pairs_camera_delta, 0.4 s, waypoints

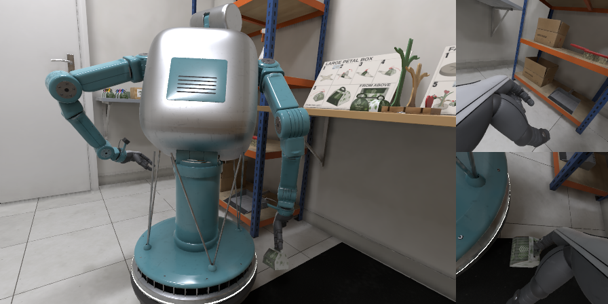R 198 369 904, -10 93 -34, 7 35 93, 96, tips 15 -12 123, 17 105 124, 5 109 124. L -366 70 1101, 78 58 22, 12 21 -97, 34, tips 15 -13 124, 15 -80 126, 7 -44 74. Base. Camera 785, 5 -98 -21

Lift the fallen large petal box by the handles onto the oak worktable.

R: position x=+0 y=-3 z=+0 thumb thumb_x=+0 thumb_y=+0 thumb_z=+0 index index_x=-1 index_y=+0 index_z=+0 middle middle_x=-2 middle_y=-4 middle_z=+2 | L: position x=+0 y=-2 z=-1 rotation rx=+0.3 ry=+0.4 rz=+0.1 grip=-1 thumb thumb_x=+0 thumb_y=+0 thumb_z=+0 index index_x=+0 index_y=+0 index_z=+0 middle middle_x=+0 middle_y=+0 middle_z=+0 | base forward=+0 left=+0 turn_left=+0.0
